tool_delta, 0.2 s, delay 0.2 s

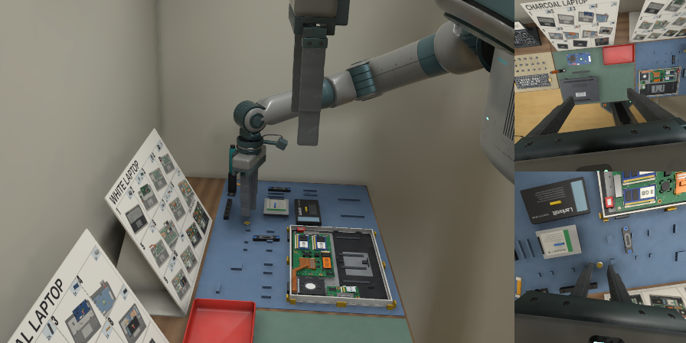R -3 687 1373, 0 100 0, -35 0 -94, 34. L 68 223 715, 0 100 0, 0 0 100, 128. Base. Camera 736, 1 39 92, 100 -3 0

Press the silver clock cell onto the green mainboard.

R495498505500500503500 L500500500 B500500500
